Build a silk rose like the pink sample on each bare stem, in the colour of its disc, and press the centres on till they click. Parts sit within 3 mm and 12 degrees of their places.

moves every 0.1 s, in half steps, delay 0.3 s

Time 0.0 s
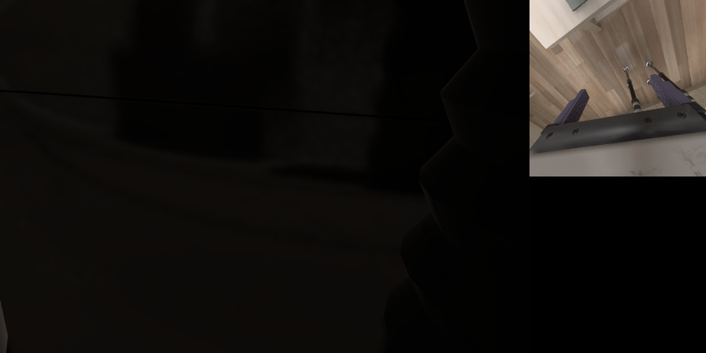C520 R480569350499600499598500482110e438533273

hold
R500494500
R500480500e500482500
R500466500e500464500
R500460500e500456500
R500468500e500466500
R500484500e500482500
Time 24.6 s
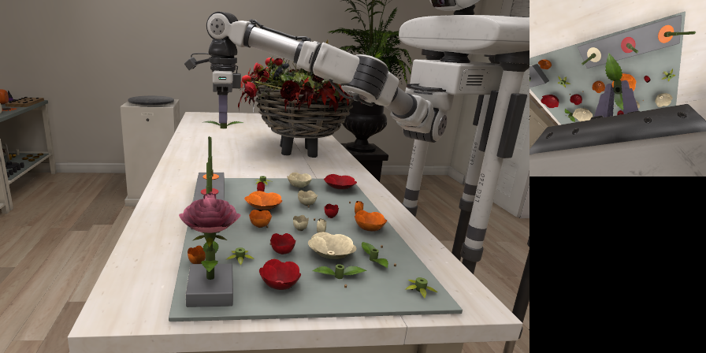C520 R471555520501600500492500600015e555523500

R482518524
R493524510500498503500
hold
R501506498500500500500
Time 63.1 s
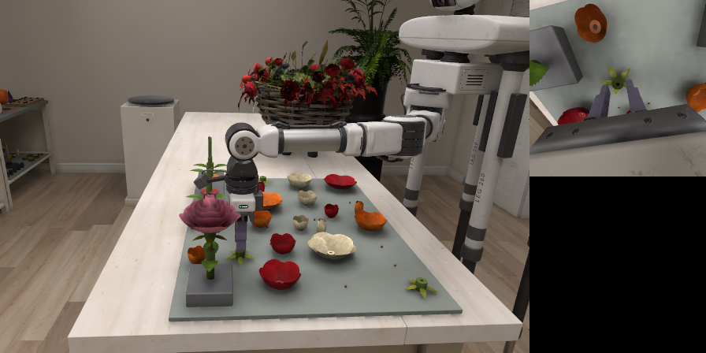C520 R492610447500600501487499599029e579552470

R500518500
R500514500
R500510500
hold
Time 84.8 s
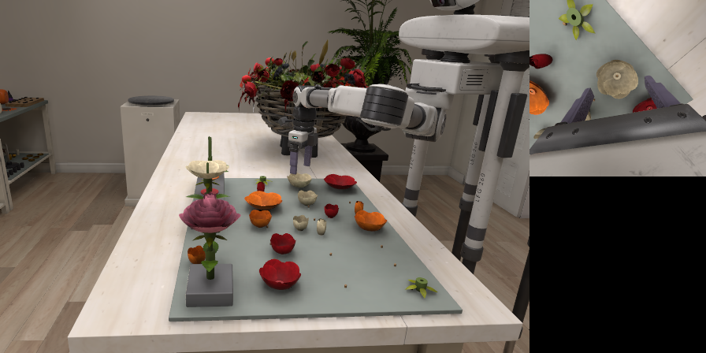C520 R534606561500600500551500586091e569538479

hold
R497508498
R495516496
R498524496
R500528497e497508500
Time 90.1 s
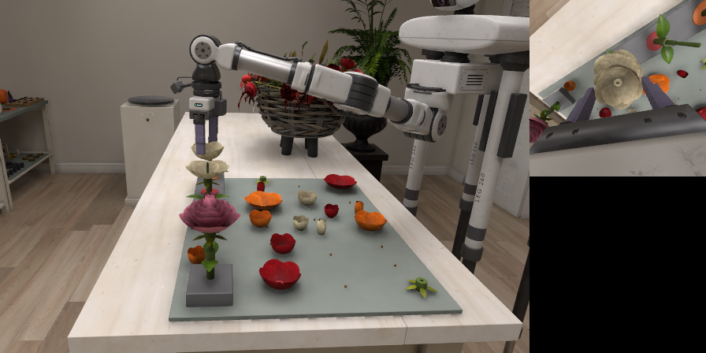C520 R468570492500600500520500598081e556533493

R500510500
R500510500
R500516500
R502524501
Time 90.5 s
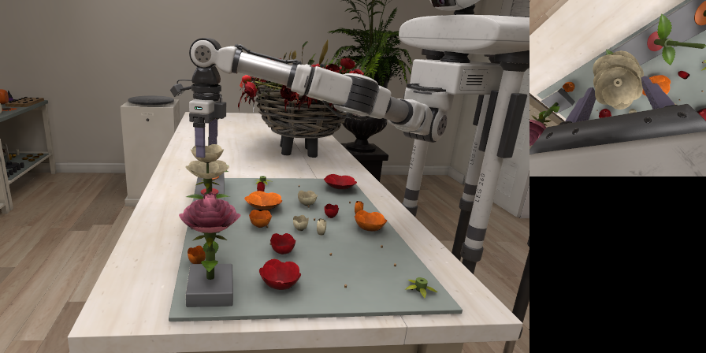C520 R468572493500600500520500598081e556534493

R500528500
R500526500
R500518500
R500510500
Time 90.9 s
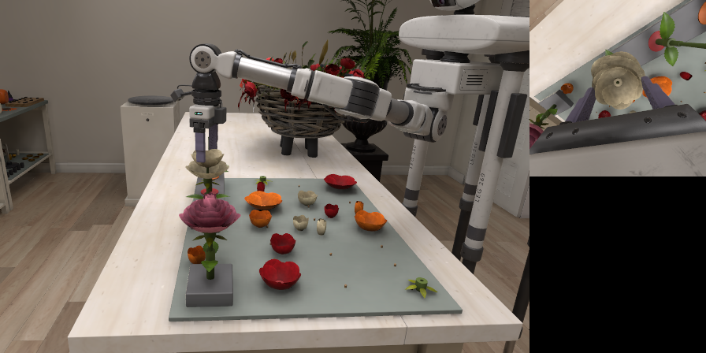C520 R468576493500600500520500598081e557536491

hold
hold
hold
R500500500500500500508
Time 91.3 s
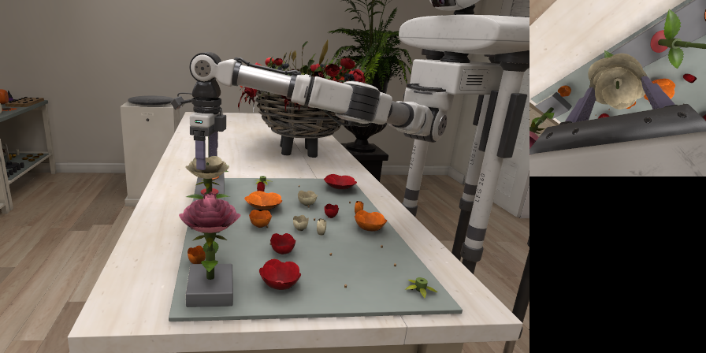C520 R468579492500600500520500598081e557538490

hold
hold
hold
hold
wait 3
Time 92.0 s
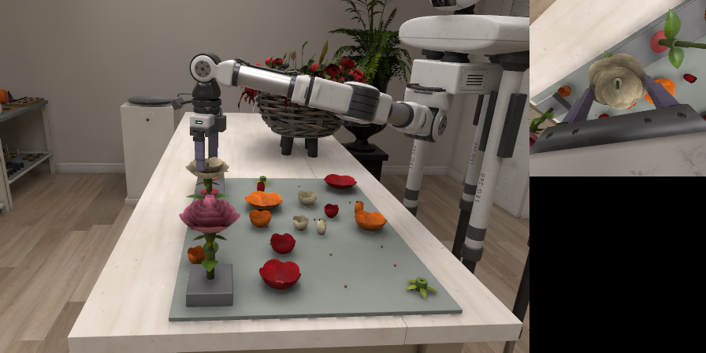C520 R468579492500600500520500598089e557538490

R502484501e502484504
R506468502500500500479
R525466510
R545476520
R569490531
R587504541e572488441
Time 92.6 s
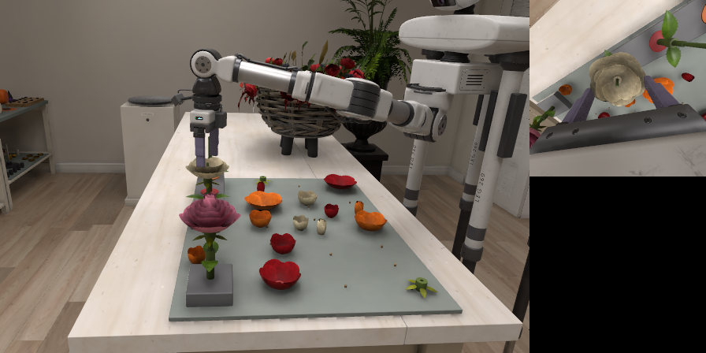C520 R470574494500600500520500598089e559534490

R596514545501502498500e574490445
R596520545e573496451
R596524545e568500458
R594530544e564504463
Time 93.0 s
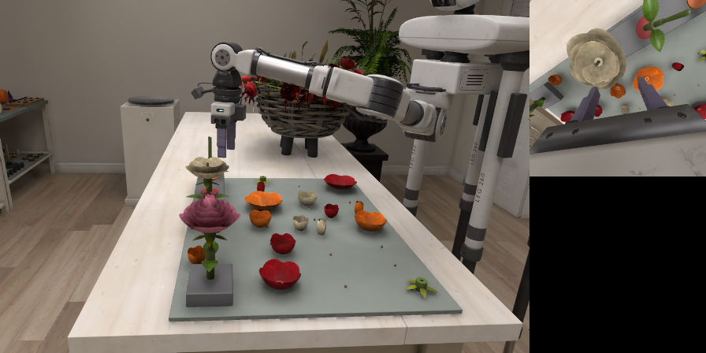C520 R485574500500600500520500598068e573532478

R594534544501502498500e561508468
R591538544e558508471
R590542543e553512474
R588546542503502500500e549518477
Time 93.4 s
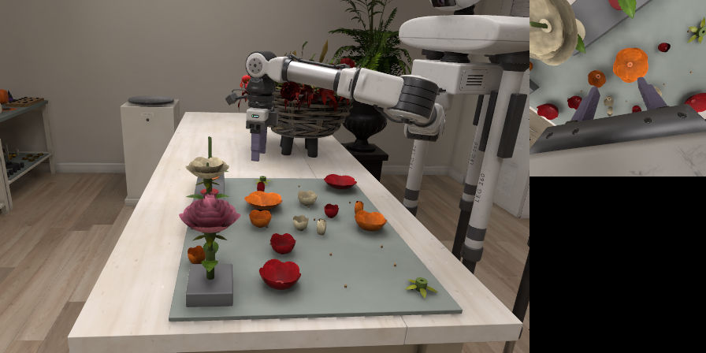C520 R508580511500600499521501598068e588532470

R585554540e544520480
R577560537e537522483
R562568530e524526488
R544568522e514526491
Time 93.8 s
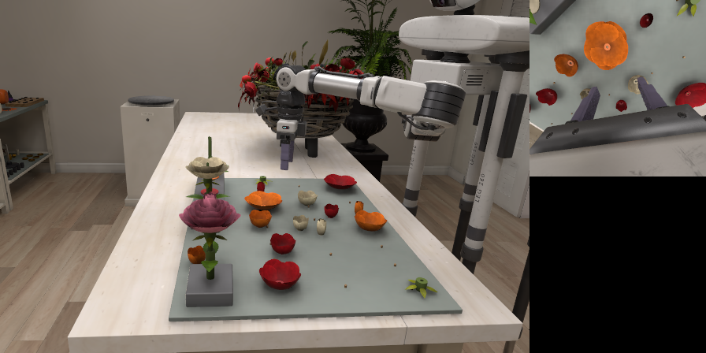C520 R527591520500600500522500598068e599535465

R523556509
R508540503
R502520501500502500500
hold
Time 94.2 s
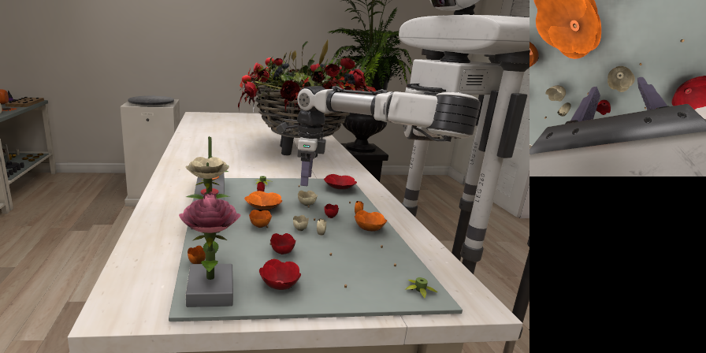C520 R537604524500600500522500598068e603540463

R500500500
hold
R500502500
R500508500
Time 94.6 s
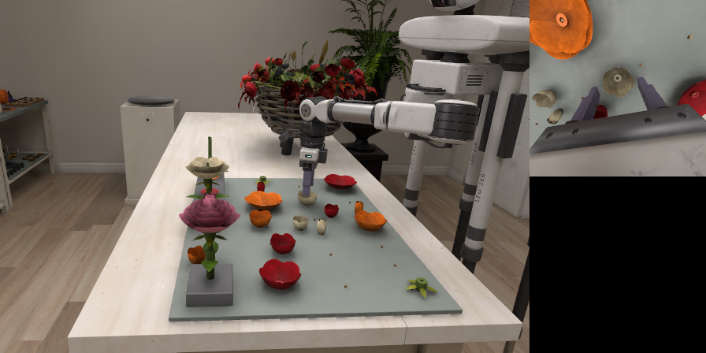C520 R537607524500600500523500597068e602542462

R500516500
R500522500
R500524500
R500518500
R498508499
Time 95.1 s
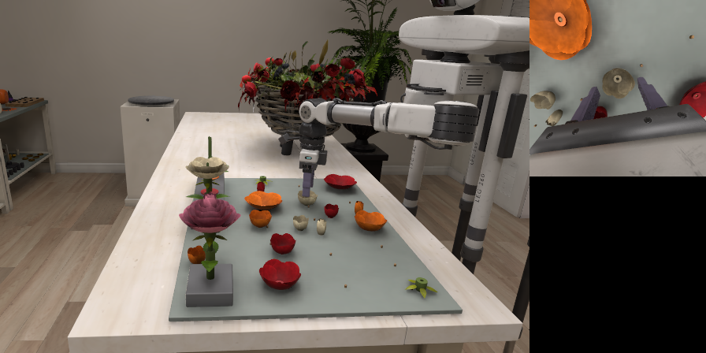C520 R537610524500600500523500597068e602543462

hold
R500500500
R500500500500500500490
hold
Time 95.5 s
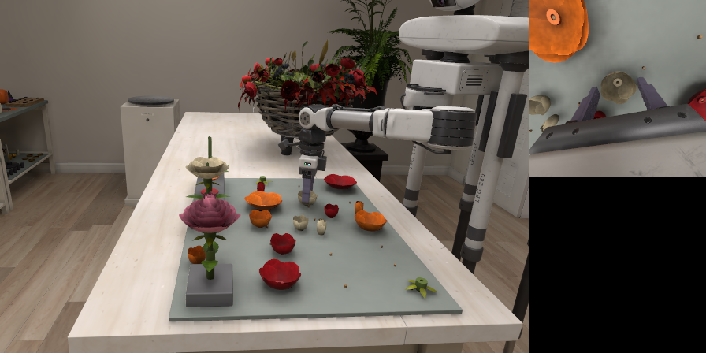C520 R537612524500600500523500597068e602545462

hold
hold
hold
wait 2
R500502500
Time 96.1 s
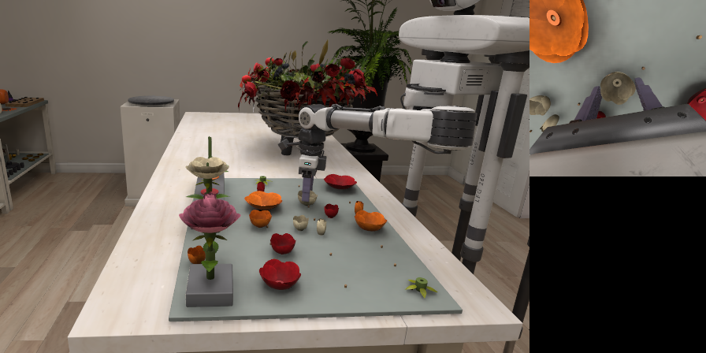C520 R537612524500600500523500597058e602545462

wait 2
R500498500
R498484499
R495466496
R480448490500498500500e494472508
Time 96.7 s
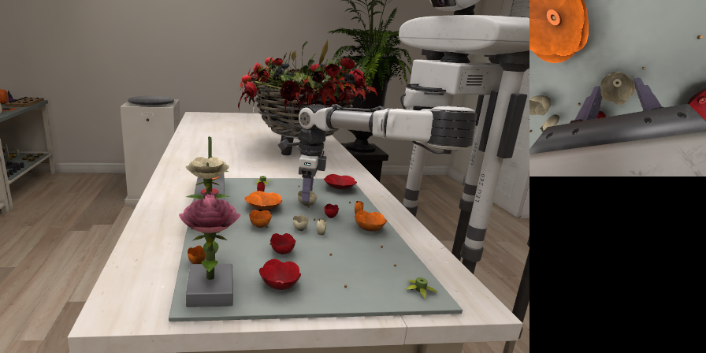C520 R537612524500600500523500597058e602545462

R461438482e487466511
R444432474e478470514
R435430470e472474514
R429432468e465476517
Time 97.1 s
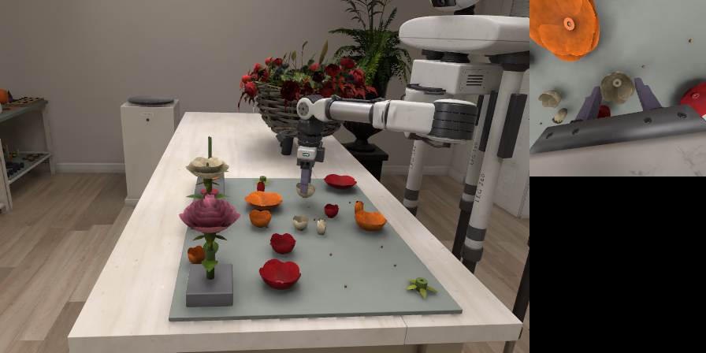C520 R531600522500600500522500597058e601540463

R426436466500498500500e460476521
R424438465e456478523
R424440465e454478526
R423444463
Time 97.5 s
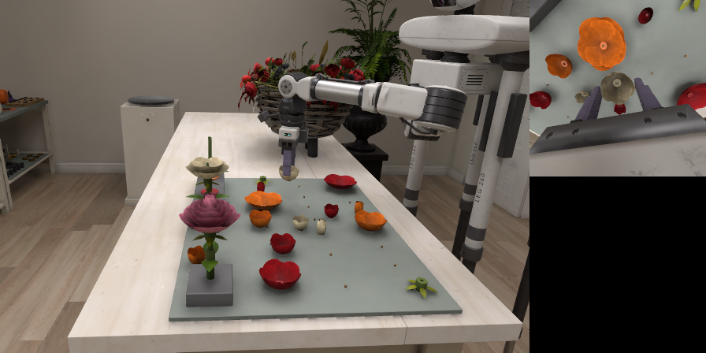C520 R515586514501600501521499598058e594534467

R421446462499498502500
R418446463
R418450463e441480544
R417454462
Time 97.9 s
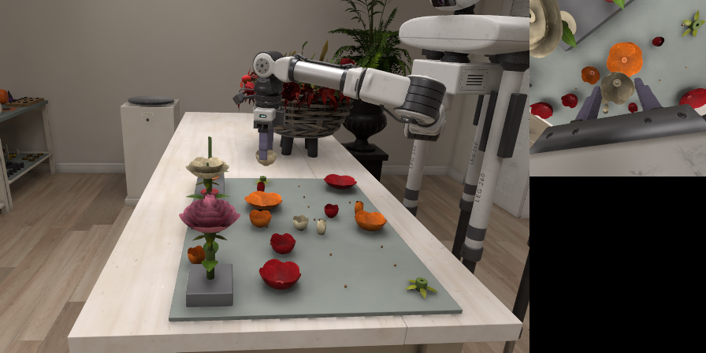C520 R501575507501600501521499598058e583531473

R416458459497498500500
R415468460
R420482464
R438506470
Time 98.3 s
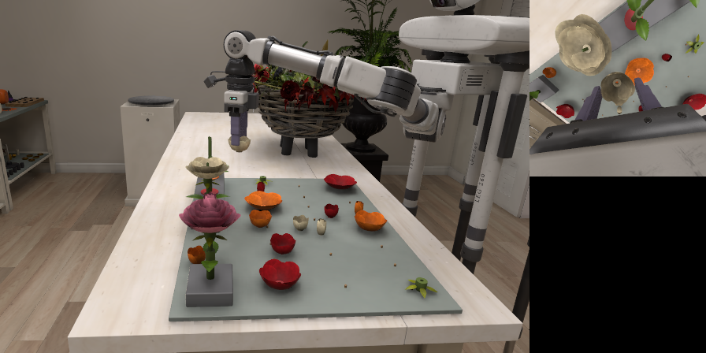C520 R483564499501600501520499598058e569528483

R456526478
R477534488e483510513
R491530496
R498518499
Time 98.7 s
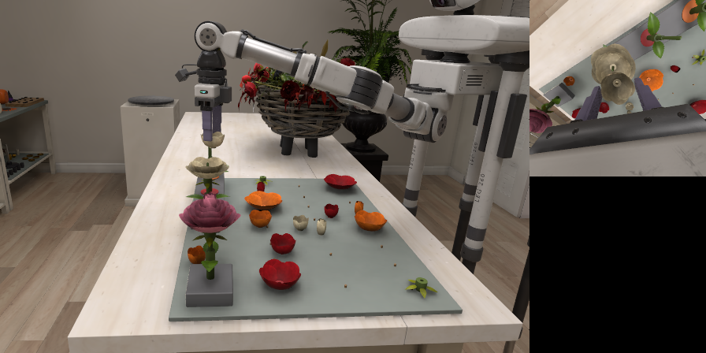C520 R469565493501600501520499598058e556531495

hold
R500502500
hold
R500502500
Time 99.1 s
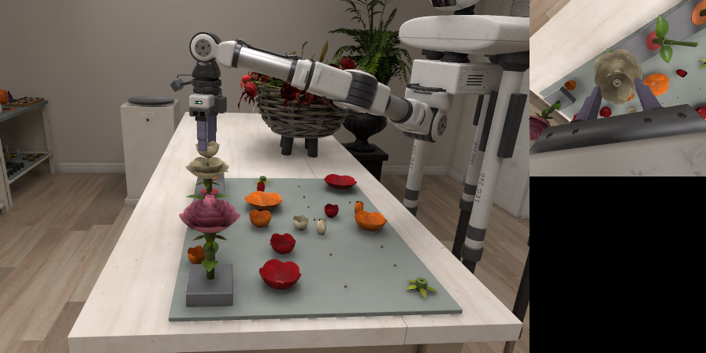C520 R468568492500600500520500598058e556532494

R500510500
R500516500
R500516500
R502512501
R502510501
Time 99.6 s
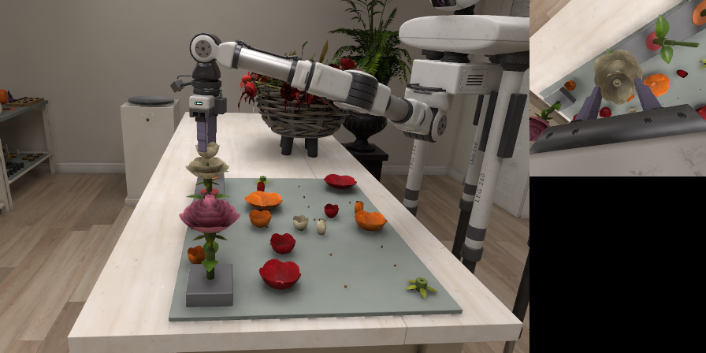C520 R468570493500600500520500598058e556532493

R500510500
R499520502
R499528502
R500522500
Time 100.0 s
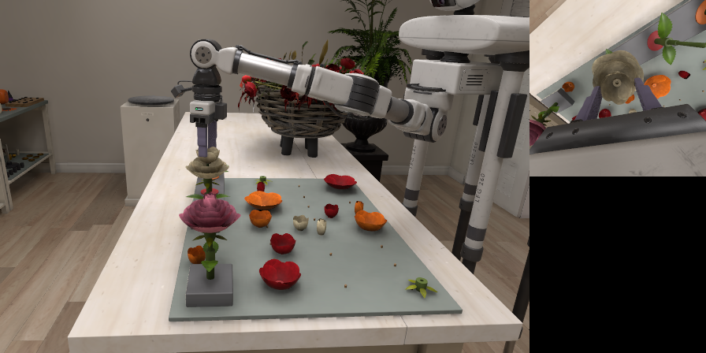C520 R469572493500600500520500598058e557534492

R501510498
R500502500
hold
hold
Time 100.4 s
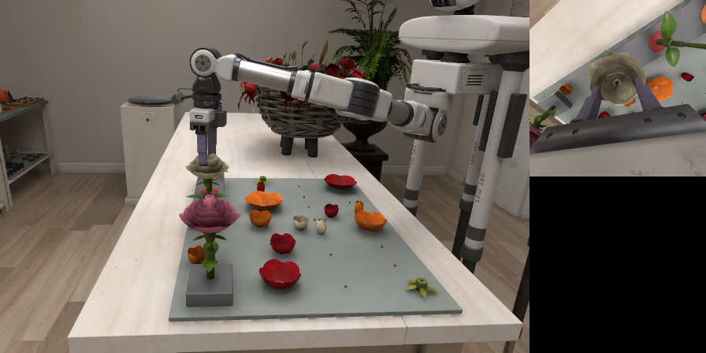C520 R468577493500600500520500598058e557536491

hold
R500500500500500500507
hold
hold
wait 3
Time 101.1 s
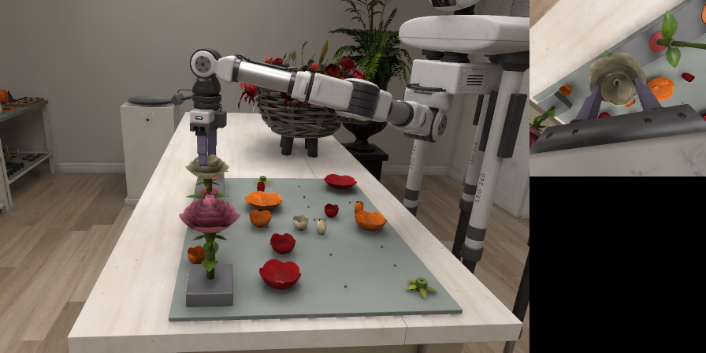C520 R468577493500600500520500598060e557536491

hold
hold
R503486500500498500500
R507474498500498500483
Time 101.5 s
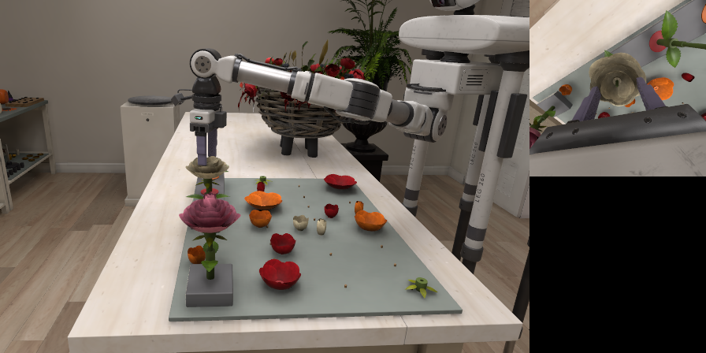C520 R468577493500600500520500598065e557536491

R526474494500496500500
R548488493500494500500e549484457
R571506490500492500500e570488437
R588522488500492500500e587500428
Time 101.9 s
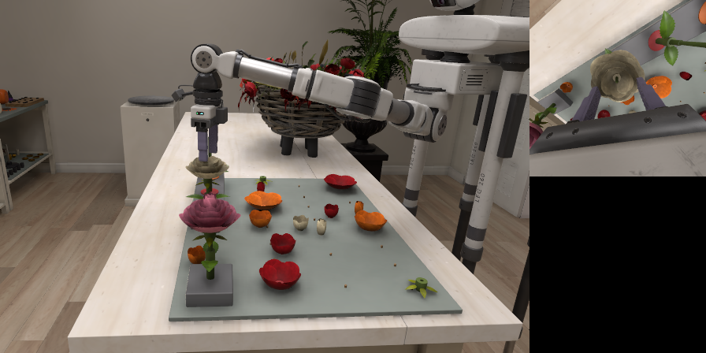C520 R472573492500600500517500598065e559534490

R594532487503490500500e589506432
R594538487503490500500e588508440
R592544486501490498500e589510449
R591548487501490498500
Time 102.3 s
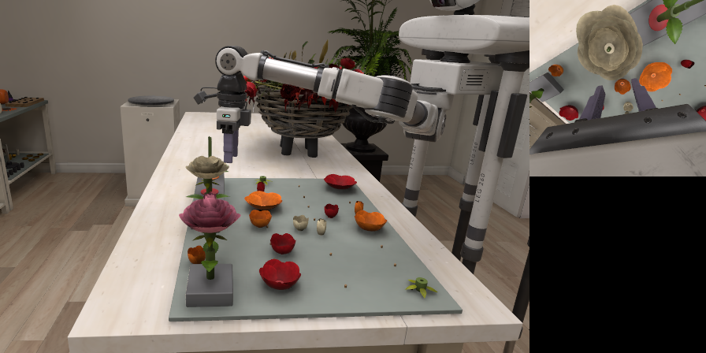C520 R491578489500600500511500599048e576533475

R590550489501488498500
R588552488501488498500
R584558487501490498500e582522473
R580560489500490500500e577518479
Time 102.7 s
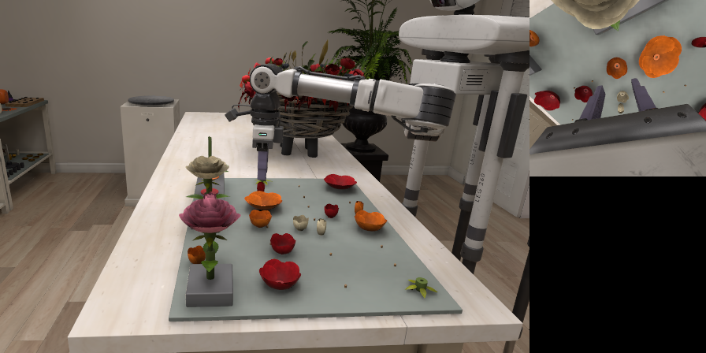C520 R508587487500600500504500600048e595536466

R566562491500490500500e567526482
R550558492501492498500e548526488
R528550496501496498500e525522493
R508536499e508518496
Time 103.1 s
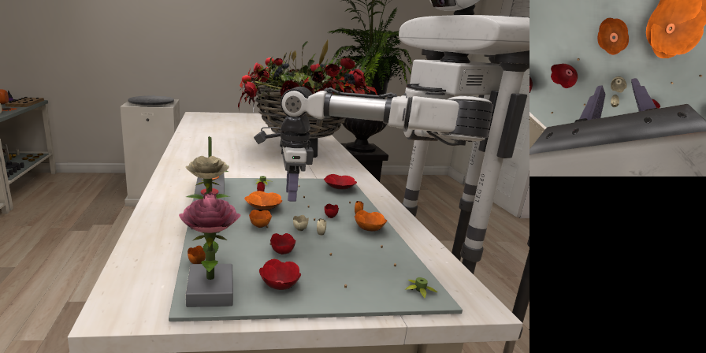C520 R526601485500600500495500600048e612541461

R502518501e501508498
R500506500
hold
hold
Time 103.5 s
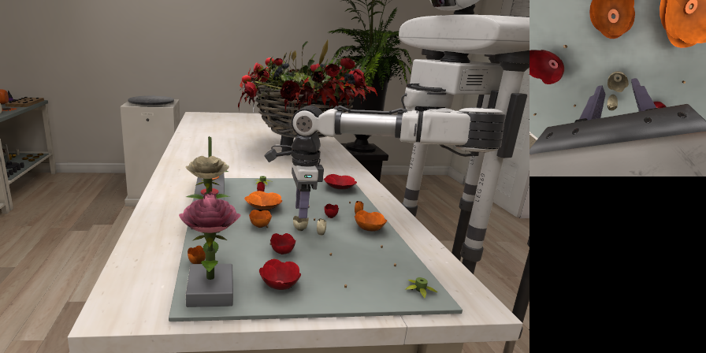C520 R528608484500600500494500600048e615545460

R500506500
R500516500
R500522500
R500524500
R500518500
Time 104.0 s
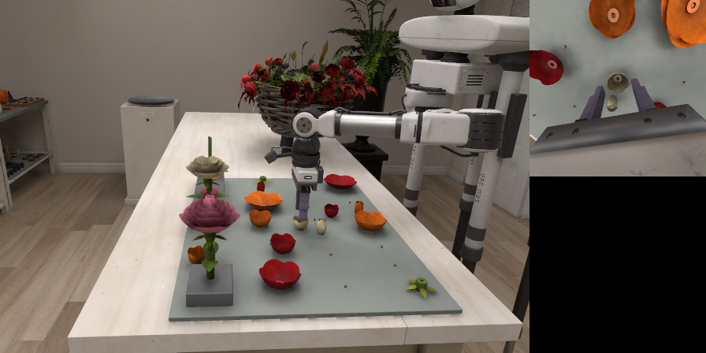C520 R528609484500600500494500600048e615546460

R500508500
R500502500
R500500500500500500490
hold
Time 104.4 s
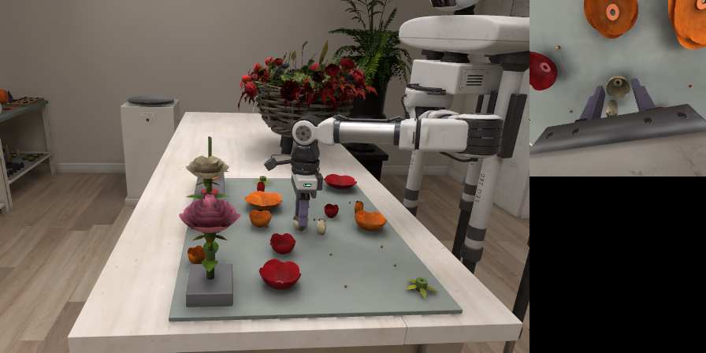C520 R528613484500600500494500600048e615548459

hold
hold
hold
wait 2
R500500500500500500497
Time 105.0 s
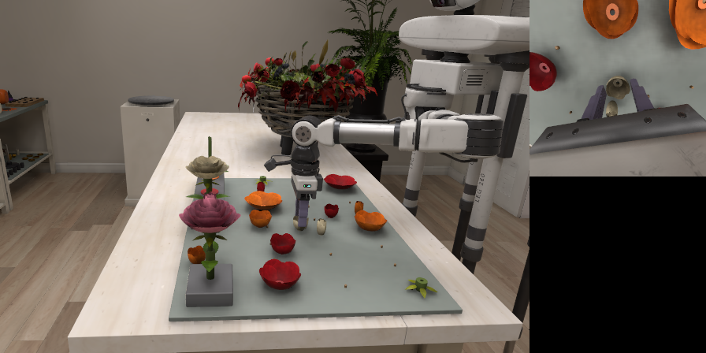C520 R528613484500600500494500600040e615548459

hold
hold
hold
hold
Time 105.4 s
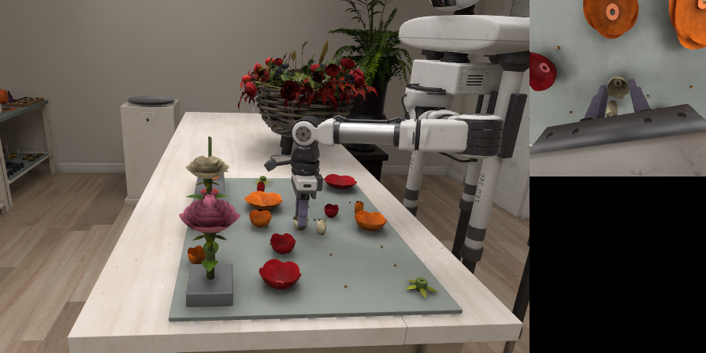C520 R528613484500600500494500600036e615548459

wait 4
R500484500
R497466500
R486444502500504500500
R472430504500508500500e474466508
R454422506500508500500e456462513
R440422508500508500500e443464518
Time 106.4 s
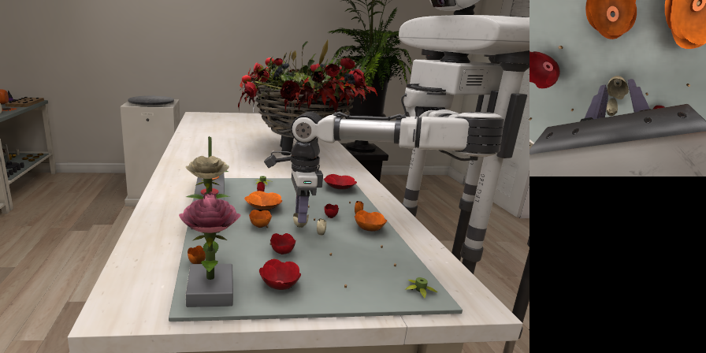C520 R527606484500600500495500600036e614545460

R431426509500510500500e432468522
R426430510500510500500e427470526
R422434512500510500500e423472531
R421438514500510500500e421476537
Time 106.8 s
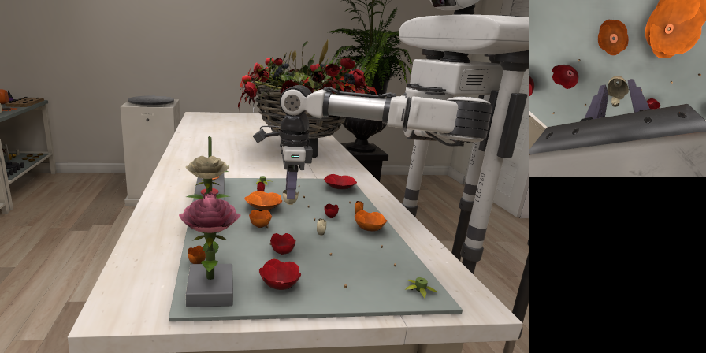C520 R515589486500600500502500600036e603538463

R417442512499508502500e421478541
R416446510499508502500e419480547
R415448512499510502500e416482555
R412452512500510500500e413486565
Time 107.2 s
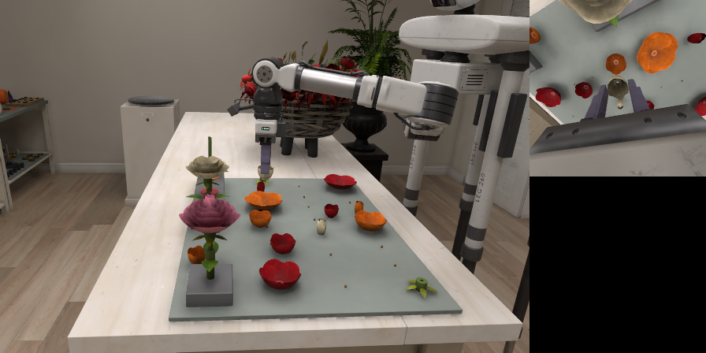C520 R500577488501600501508499600036e585532471

R413462511498508499500
R417472512497508500500
R434488509499506502500
R452504505499504502500
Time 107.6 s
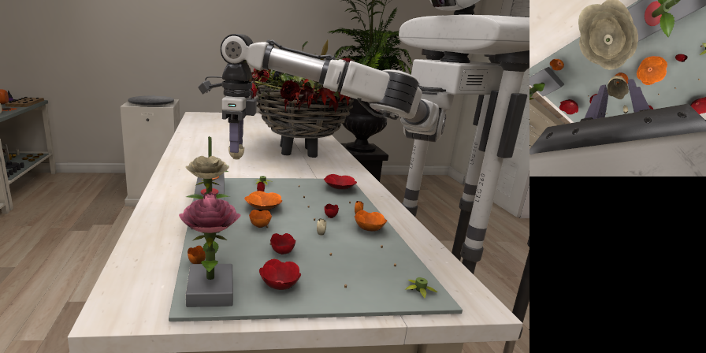C520 R479565491501600501516499599036e566529485

R474520501
R490526500499502502500
R498518499
hold
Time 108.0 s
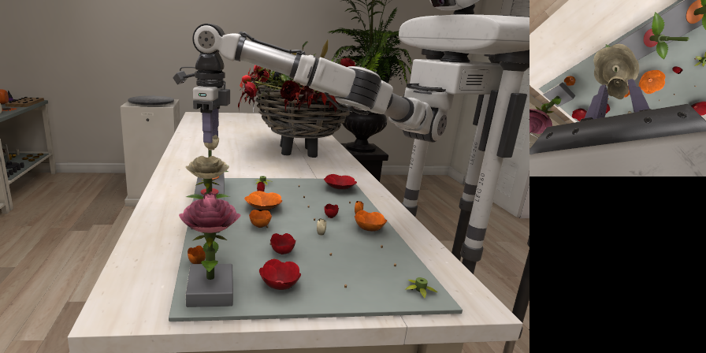C520 R469565493501600500519499598036e555531495

hold
R500514500
R500528500
R500526497
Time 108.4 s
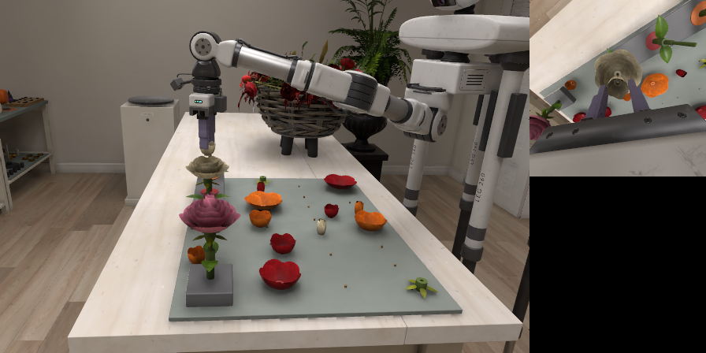C520 R468567493500600500520500598036e556532494

R501516498
R500510500
R500508500e503496500
R500510500
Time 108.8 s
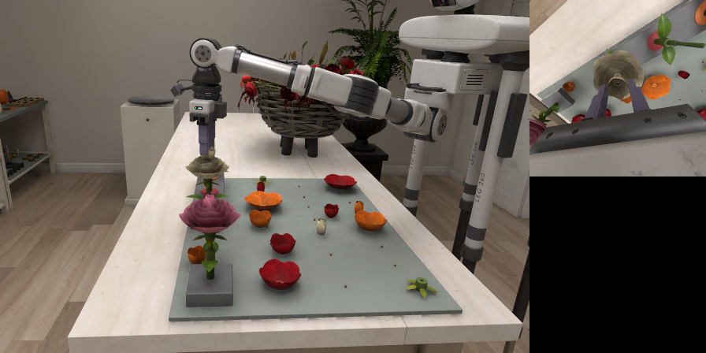C520 R468572492500600500520500598036e556534492

R500510500
R500510500
R500506500
hold
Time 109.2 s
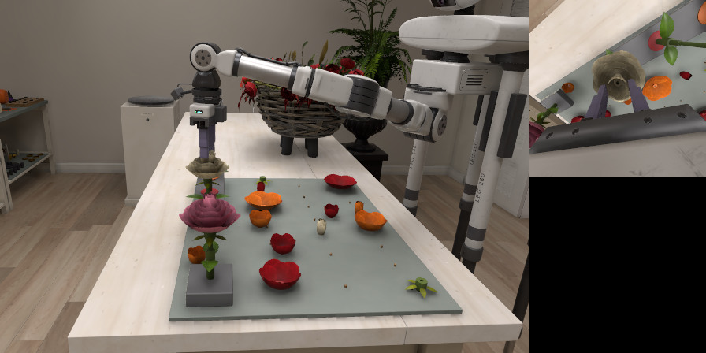C520 R468574492500600500520500598036e557534492

hold
R500500500500500500509
hold
hold
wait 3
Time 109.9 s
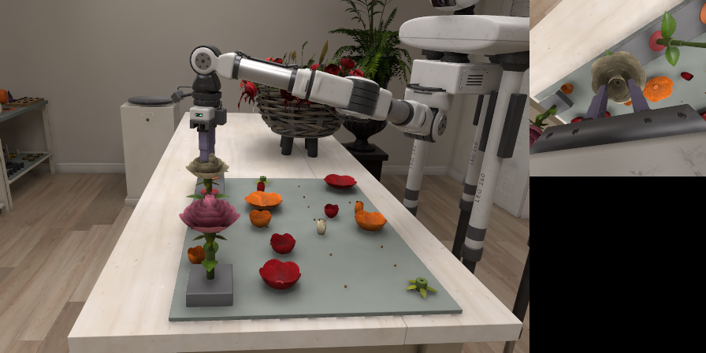C520 R468575492500600500520500598036e557535492

hold
hold
R504488501500498500500
R511478498500498500488
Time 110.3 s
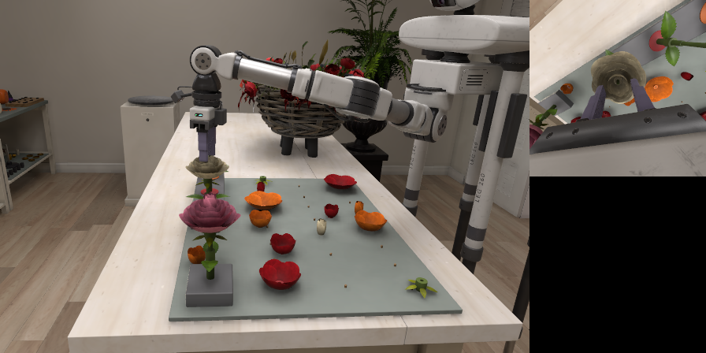C520 R468575492500600500520500598045e557535492

R535480493500496500500
R558492488500492500500
R579506483500490500500e577492432
R590516482500490500500e587494432
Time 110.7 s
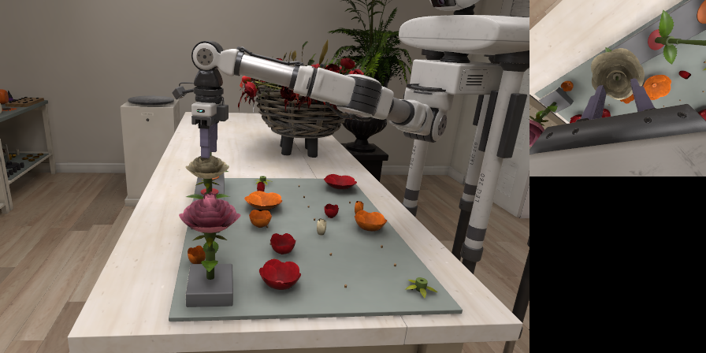C520 R472572492500600500518500598045e560533489

R596524483501490498500e590498437
R596530483501488498500
R595534482503488500500
R595536482503488500500
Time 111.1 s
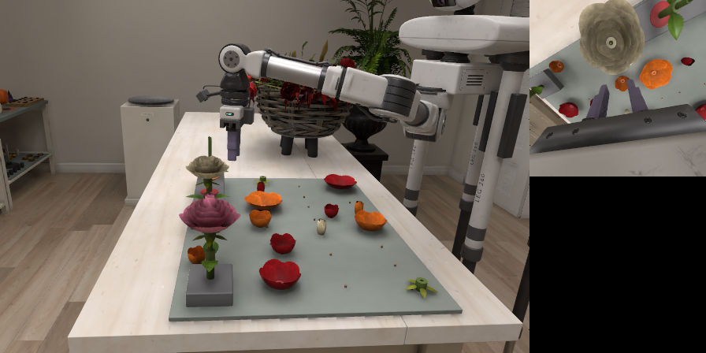C520 R493576488500600499509501600033e578532475

R595540482501488498500e590510464
R592542483501488498500e590508472
R591544484501488498500e589514476
R589546483501490498500e589518480
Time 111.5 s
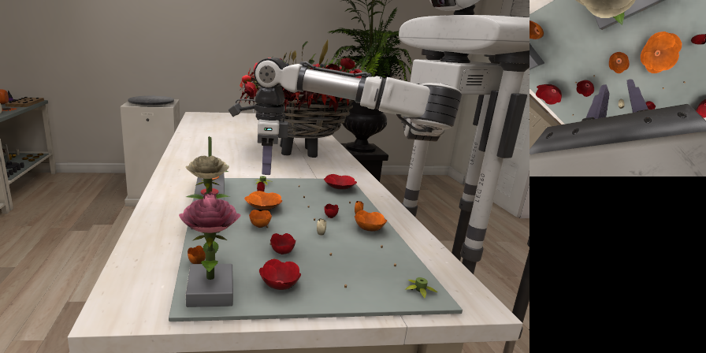C520 R511583485500600500501500600033e598535465

R587550482501490498500
R581552484500488500500
R568554488500490500500
R550552492500492500500
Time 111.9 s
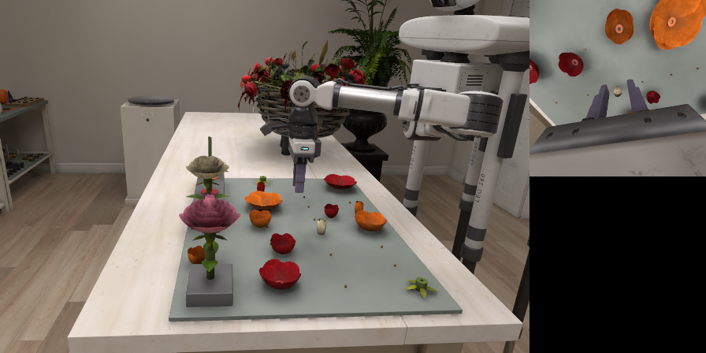C520 R532594481500600500492500600033e618538461

R526544494501494498500e524518498
R510534497e508508499
R503518500
R500506500
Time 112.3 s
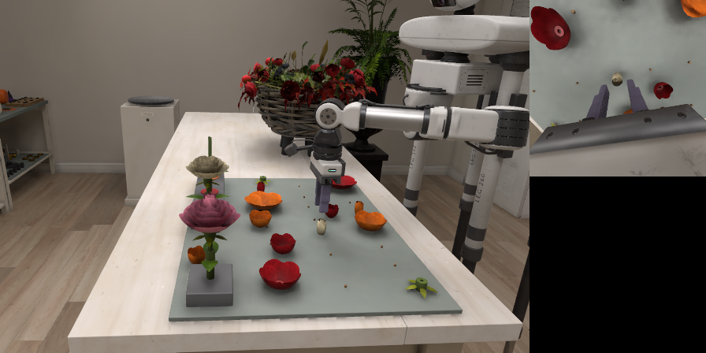C520 R541603479500600500487500599033e629544460

hold
hold
R500508500
R500516500
R500524500
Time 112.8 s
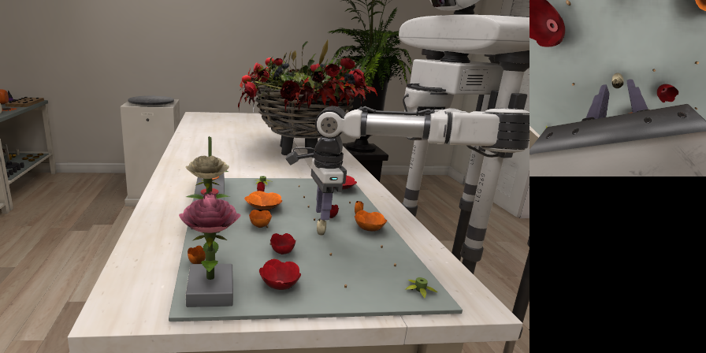C520 R541606479500600500486500599033e629544460

R499528502
R499520502
R500508500
R501502498
